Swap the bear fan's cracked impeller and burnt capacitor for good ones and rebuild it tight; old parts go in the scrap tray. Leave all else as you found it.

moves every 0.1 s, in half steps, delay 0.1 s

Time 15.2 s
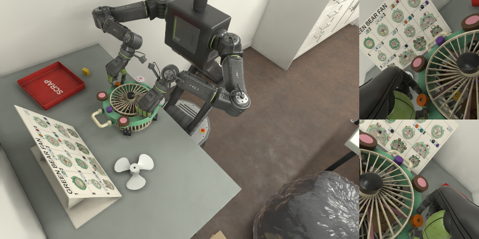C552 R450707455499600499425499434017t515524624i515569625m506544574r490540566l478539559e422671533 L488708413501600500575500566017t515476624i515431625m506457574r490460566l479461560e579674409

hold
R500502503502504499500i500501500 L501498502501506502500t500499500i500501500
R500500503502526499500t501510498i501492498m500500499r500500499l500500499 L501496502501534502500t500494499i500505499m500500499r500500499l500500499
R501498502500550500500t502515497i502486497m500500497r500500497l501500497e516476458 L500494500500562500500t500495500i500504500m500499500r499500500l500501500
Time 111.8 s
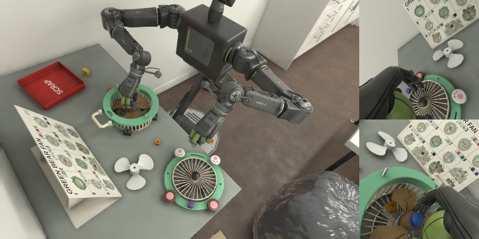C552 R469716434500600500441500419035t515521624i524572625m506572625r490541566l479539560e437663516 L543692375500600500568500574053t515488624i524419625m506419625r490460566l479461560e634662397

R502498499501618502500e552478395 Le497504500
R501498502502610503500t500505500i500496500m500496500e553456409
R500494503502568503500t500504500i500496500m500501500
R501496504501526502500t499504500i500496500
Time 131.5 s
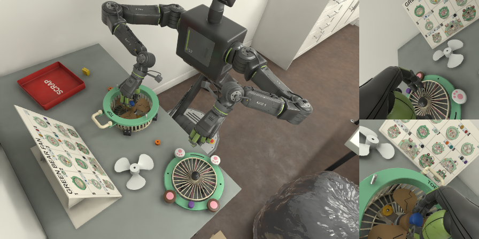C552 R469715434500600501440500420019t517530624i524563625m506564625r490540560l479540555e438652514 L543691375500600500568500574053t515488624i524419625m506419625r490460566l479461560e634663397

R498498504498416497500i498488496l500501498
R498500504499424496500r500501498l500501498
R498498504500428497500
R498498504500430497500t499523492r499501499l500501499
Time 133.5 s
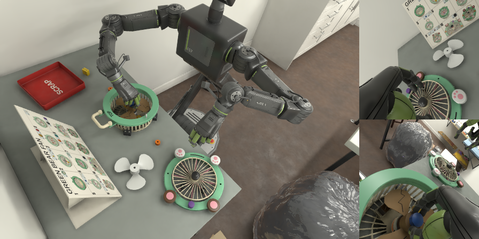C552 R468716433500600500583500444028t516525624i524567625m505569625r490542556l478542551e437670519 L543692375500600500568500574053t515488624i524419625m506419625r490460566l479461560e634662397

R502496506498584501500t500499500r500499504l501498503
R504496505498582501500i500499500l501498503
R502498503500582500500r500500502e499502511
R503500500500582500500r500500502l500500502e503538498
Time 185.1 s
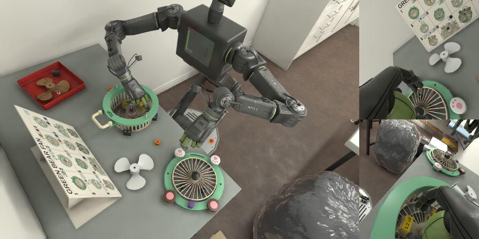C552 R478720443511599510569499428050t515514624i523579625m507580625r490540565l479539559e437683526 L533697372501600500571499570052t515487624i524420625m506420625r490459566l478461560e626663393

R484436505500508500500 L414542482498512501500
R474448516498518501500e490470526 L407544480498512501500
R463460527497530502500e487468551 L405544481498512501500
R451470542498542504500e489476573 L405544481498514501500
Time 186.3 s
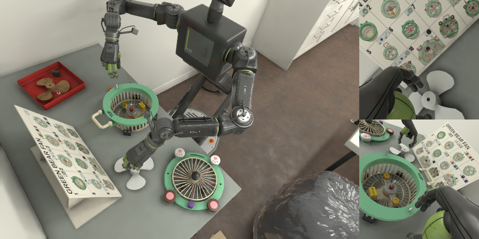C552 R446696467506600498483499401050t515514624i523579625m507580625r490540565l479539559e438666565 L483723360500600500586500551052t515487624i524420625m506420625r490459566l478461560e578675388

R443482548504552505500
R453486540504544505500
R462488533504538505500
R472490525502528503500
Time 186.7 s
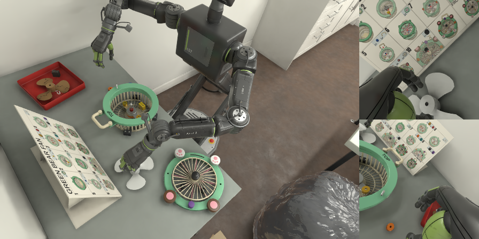C552 R432692478501600499445500416050t515514624i523579625m507580625r490540565l479539559e441664573 L481725359500600500587500550052t515487624i524420625m506420625r490459566l478461560e576676389

R481490518501520502500
R489494512501512502500
hold
R501498502
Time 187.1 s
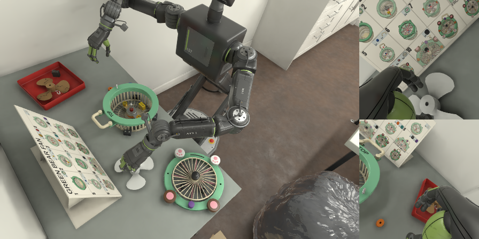C552 R427691482500600499432500426050t515514624i523579625m507580625r490540565l479539559e442663575 L481725359500600500587500550052t515487624i524420625m506420625r490459566l478461560e576676389

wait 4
R504498499 L504496499
hold
hold
hold
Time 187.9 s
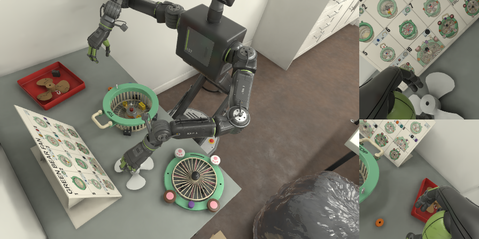C552 R427691482500600500432500426050t515514624i523579625m507580625r490540565l479539559e441663574 L481725359500600500586500550052t515487624i524420625m506420625r490459566l478461560e576676389

L502504499
L503510498
L503514498
L504514499
L503516500
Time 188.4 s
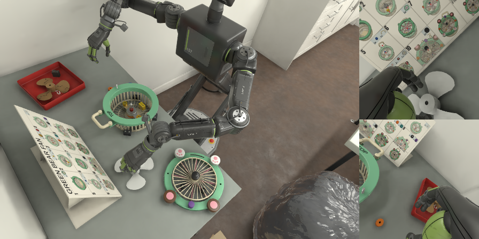C552 R427691482500600500432500426050t515514624i523579625m507580625r490540565l479539559e441663574 L481727358500600500586500550052t515487624i524420625m506420625r490459566l478461560e576677389

L503518500
L501518502
L501514502t500495500i500505500m500505500
L503506500
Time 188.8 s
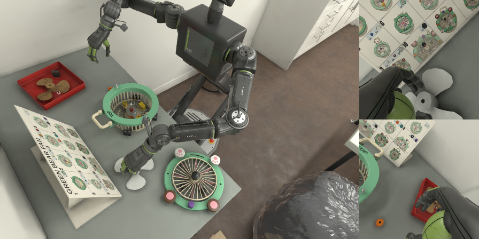C552 R427691482500600500432500426050t515514624i523579625m507580625r490540565l479539559e441663574 L481731359500600500586500550052t515487624i524420625m506420625r490459566l478461560e576679389

Lt500495500i500505500m500505500
Lt500496500i500505500m500505500
Lt500496500i500505500m500505500
Lt500496500i500505500m500505500
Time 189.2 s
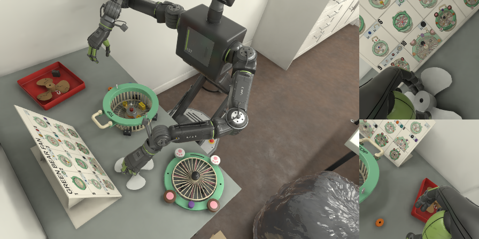C552 R427691482500600500432500426050t515514624i523579625m507580625r490540565l479539559e441663574 L481732358500600500587500550041t515482624i524426625m506426625r490459566l478461560e576679389

R503498500 Lt500496500i500505500m500505500
Lt500500499i500505500m500501500
Lt500496499i500501500m500502499
Lt501487498i499504499m500505498r500500498l501500498
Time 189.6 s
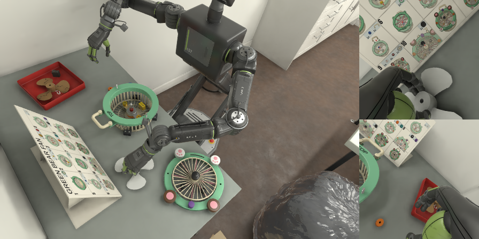C552 R427691482500600500432500426050t515514624i523579625m507580625r490540565l479539559e441663574 L481732358500600500586500550034t515480625i524431626m506430626r490459566l478461560e576679389

Lt502479496i499507498m500508497r500500497
Lt501484497i499506498m500507498r500500497l501500497
Lt501485497i499508498m500508498r500500497
L501496502t501484497i499509498m499509498r500500497l501500497
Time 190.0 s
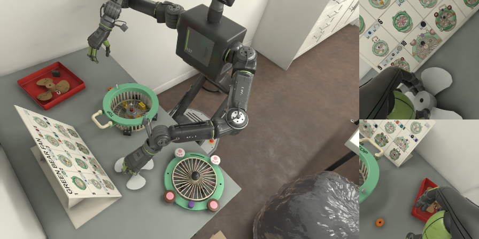C552 R427691482500600500432500426050t515514624i523579625m507580625r490540565l479539559e441663574 L481732358500600500586500550031t515477624i524431625m507430625r490460563l479461557e576679389

L501484502t501484496r500500497
L502468503t501483496r500500497l500500498
L502452509r500500497l500500498
L498440517t502482496m500509497l500500498e501470494
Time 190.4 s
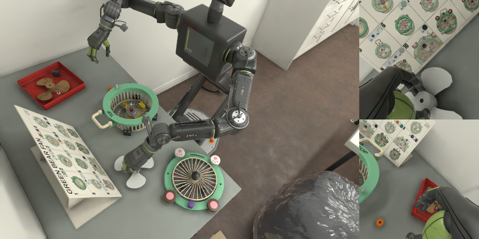C552 R427691482500600500432500426050t515514624i523579625m507580625r490540565l479539559e441663574 L481728359500600500586500550031t515477624i524431625m506431625r490460560l479461554e576678389

L496432534500502500500i499509498r500499498l500499498e501466494
L496426549t502480495i498510498e499468496
L493418562500502500500l500499499e495464497
L491416569500502500500t502478494i498511497m500511496r499499499l500499499
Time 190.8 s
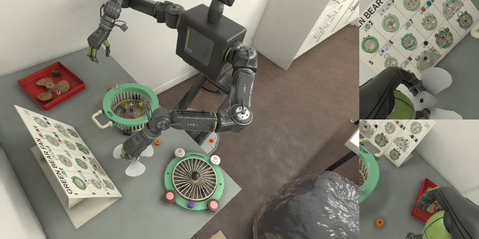C552 R427691482500600500432500426050t515514624i523579625m507580625r490540565l479539559e441663574 L480713367500600500587500549031t515477624i524431626m506431625r491459557l479460552e577672388

L490422577500504500500
L488430584502504499500r499499499l500499499
L487446592502504499500m500510496r500498499
L486460601500504500500
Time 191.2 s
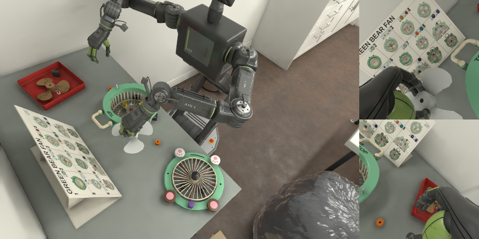C552 R427691482500600500432500426050t515514624i523579625m507580625r490540565l479539559e441663574 L477697384500600500588500548031t515477624i523431625m506431625r490458556l478459551e574664388

L486478604500504500500
L485490607500504500500e462486513
L487498608502504499500
L487498605502504499500
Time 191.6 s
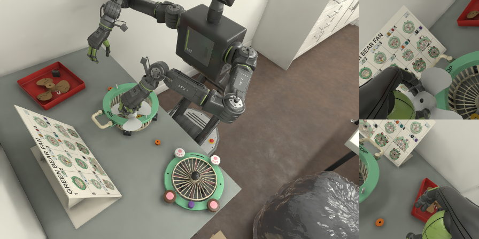C552 R427691482500600500432500426050t515514624i523579625m507580625r490540565l479539559e441663574 L473694407500600499589501545030t515477624i523431625m506432625r490457556l478458551e566661390

L488500597500504500500
L489502586500504500500
L492512570
L494524553501502502500
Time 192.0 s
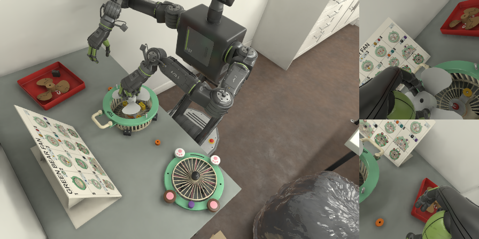C552 R427691482500600500432500426050t515514624i523579625m507580625r490540565l479539559e441663574 L470695427500600499591500543030t515477624i523431625m506432625r490457556l478458551e556660395

L497538535t501479494i499511497
L499544518
L502538509502502499500e498516501
L504524505
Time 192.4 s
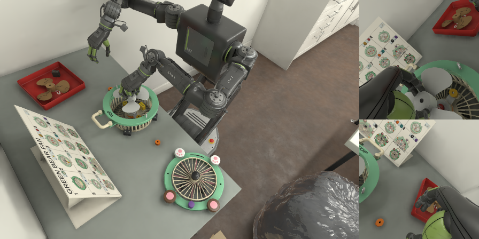C552 R427691482500600500432500426050t515514624i523579625m507580625r490540565l479539559e441663574 L468703434500600500591500542030t515477624i524432625m506432625r490457556l478458551e551664397

L504510502
hold
hold
L499504496
L498510491
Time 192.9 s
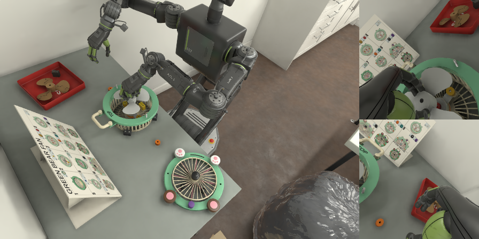C552 R427691482500600500432500426050t515514624i523579625m507580625r490540565l479539559e441663574 L469706435500600500591500541030t515477624i524432625m506432625r490457556l478458551e552666397

L501512494
L502510499
L503512500
L503512500
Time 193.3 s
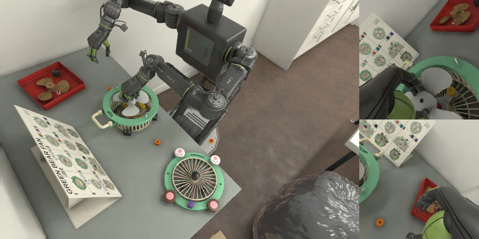C552 R427691482500600500432500426050t515514624i523579625m507580625r490540565l479539559e441663574 L468709434500600500591499541030t515477624i524432625m506432625r490457556l478458551e552667397

hold
hold
hold
L503506500
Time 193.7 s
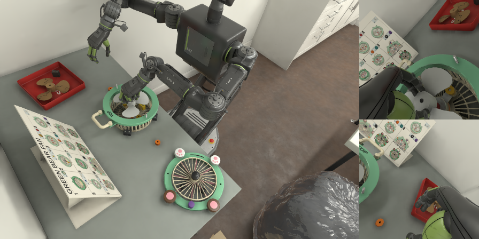C552 R427691482500600500432500426050t515514624i523579625m507580625r490540565l479539559e441663574 L468711434500600500591500541030t515477624i524432625m506432625r490457556l478458551e552668397

L503514500
L503520500
L503524500
L503526500
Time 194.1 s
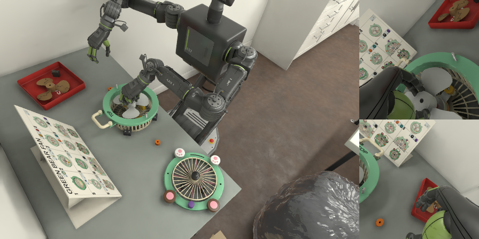C552 R427691482500600500432500426050t515514624i523579625m507580625r490540565l479539559e441663574 L468714434500600500591500541030t515477624i524432625m506432625r490457556l478458551e552670397

L503524500
L503520500
L503516500
L503508500
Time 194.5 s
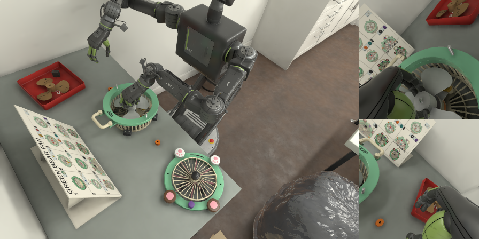C552 R427691482500600500432500426050t515514624i523579625m507580625r490540565l479539559e441663574 L468720434500600500591499541030t515477624i524432625m506432625r490457556l478458551e552673398

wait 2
Lt501483496i499508498m500507498
Lt500494499i500503499m500502499
Lt500501500i500499500m500499500
L504500499t500503500i500497500m500497500
L504496499t500505500i500495500m500495500
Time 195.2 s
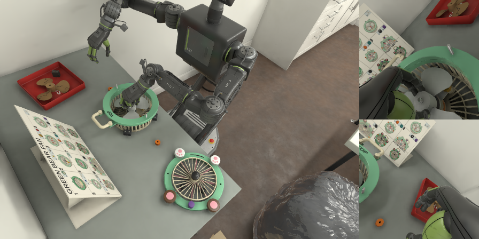C552 R427691482500600500432500426050t515514624i523579625m507580625r490540565l479539559e441663574 L468720434500600500591500541033t514479624i524431625m506431625r490457556l478458551e553674398

L503494500t500512500i500486500m500486500r500502504l500501504
L502492499498500501500t501509500i500489500m500489500r500501503l500501503
L503496500t501505500r500502506l501502506
Ll500501503
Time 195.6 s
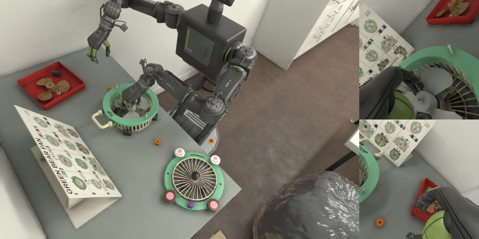C552 R427691482500600500432500426050t515514624i523579625m507580625r490540565l479539559e441663574 L468719433500600500591500541054t515489624i524419625m506419625r490458559l478459553e553674398

L503498500r500500504l500500503
R506498501t500505500i500495500m500495500 L502496499r500500502l500500502
R513508500500494500500 L503484500r500500502
R522520503500488500500t500505500i500495500m500495500 L503470500r500500502e494476499
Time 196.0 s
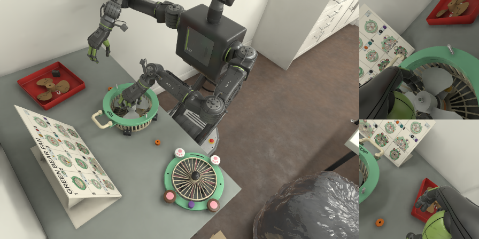C552 R427691482500600500432500426048t515515624i523578626m507579625r490540565l479539559e441663574 L468719433500600500591500541057t515489624i524418625m506417625r490459563l478460557e553674398

R532530505500480500500i500498500m500499500 L503456500r500500502l501500501
R541540506500472500500t500510498i500495499m500496499r500500499l500500499 L507448497500498500500r500501501
R553552506500466500500t500503500i500497500m500498500r499500500l501500500 L517446489r500501501
R562562507500462500500t501510498i500494499m500494499r500500498l501500498 L529452479500496500500
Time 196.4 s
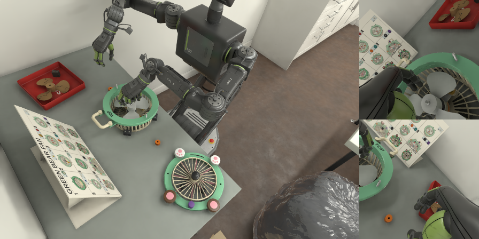C552 R433698483500600500444500417036t515522624i523573625m507574625r490540565l478539559e443664578 L468711433500600500591500542057t515489624i524418625m506417625r490459566l479461559e552668397

R567570508500456500500t500496501i500502500m500501501r500500501l500500501 L545460467500494500500
R570572508499454498500 L557470457500492500500
R566568509499456498500 L568474448500490500500
R559562509500462500500 L575474443500488500500e576486473
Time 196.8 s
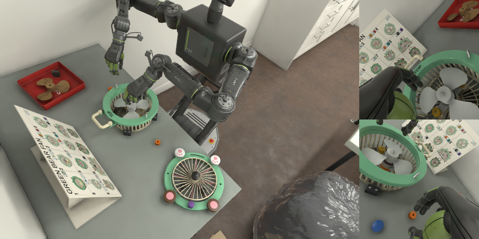C552 R447713484500600500473500404033t515524624i523572625m507572625r490540565l479539559e447666583 L477703426500600500589500546057t515489624i524418625m506417625r490460566l479460559e561665392

R546552507500470500500 L581474438500488500500e587484474
R535542503499478498500t500499500 L582480437502488499500e592486478
R525532503499484498500 L582486437502488499500
R515522503500490500500 L581486438500488500500
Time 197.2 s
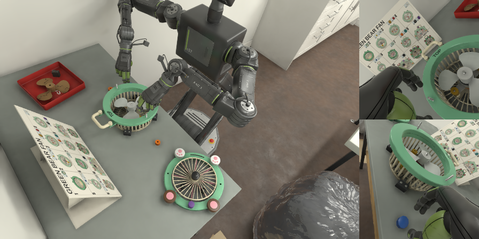C552 R457725485500600500496500400037t515521624i523573625m507573625r490540566l478539560e447667584 L494698413500600500584500554057t515489624i524418625m506417625r490460566l479460559e580662387

R508510501 L582488437499488498500
L584488435499488498500
L584488435500488500500
L582488437500488500500
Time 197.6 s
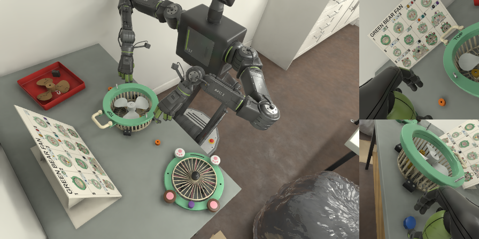C552 R459729485500600500501500400037t515521624i523573625m507573625r490540566l478539560e447668584 L512695400500600500579501561057t515489624i524418625m506417625r490460566l479460559e601662386

R501498502 L581488438502488499500
L578488440499488498500
L572490445499488498500
L562492453500490500500
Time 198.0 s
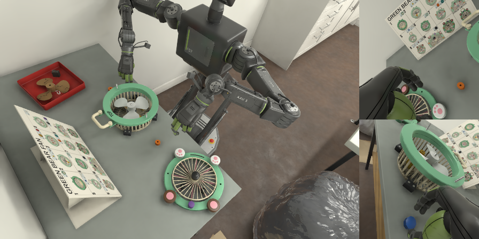C552 R459729485500600500500500400037t515521624i523573625m507573625r490540566l478539560e447668584 L529693386500600500573500568057t515489624i524418625m506417625r490460566l479460559e621662391

L550492460500492500500
L541492468500494500500
L529494479500496500500
L522496485
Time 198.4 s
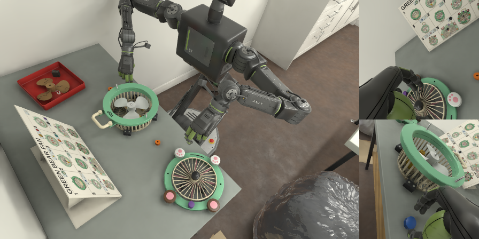C552 R459729485500600500500500400037t515521624i523573625m507573625r490540566l478539560e447668584 L541692377499600500569500572057t515489624i524418625m506417625r490460566l479460559e632662396

L511498491499498498500
hold
hold
hold
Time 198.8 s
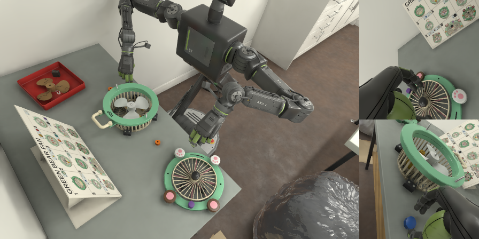C552 R459728485500600500500500400037t515521624i523573625m507573625r490540566l478539560e447668584 L544691375500600500568500573057t515489624i524418625m506417625r490460566l479460559e634662397

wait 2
R498500501 L500498503
L497498502
L498498501
hold
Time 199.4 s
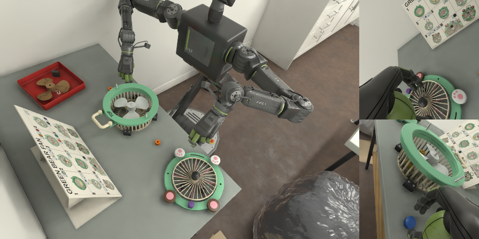C552 R459729485500600500500500400037t515521624i523573625m507573625r490540566l478539560e447668584 L543691375500600500568500573057t515489624i524418625m506417625r490460566l479460559e634662397

hold
R500504500
R499510498
R499514498
R500516500
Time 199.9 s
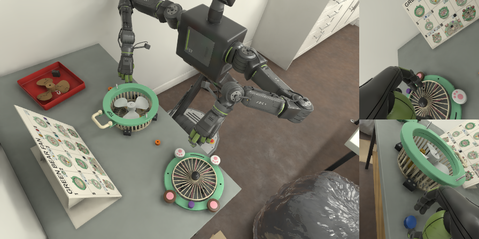C552 R459730485500600500500500400037t515521624i523573625m507573625r490540566l478539560e447668583 L543691375500600500568500573057t515489624i524418625m506417625r490460566l479460559e634662397

R501518502
R501520502
R500520500
R501516502
